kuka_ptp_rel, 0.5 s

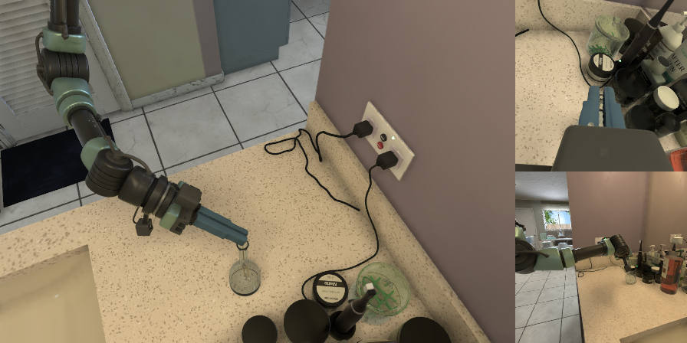R joints 105 31 -70 87 -106 53 107, 498 -320 159, 87 10 -49, 27 -91 30, 4. Torso joints 807. Camera 635 -546 762, -22 50 -83, 92 38 -1

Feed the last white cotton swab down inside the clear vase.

PTP_REL {A1 -3.18, A2 2.43, A3 1.75, A4 -4.24, A5 3.07, A6 0.21, A7 0.01}
GRIP(0.0)
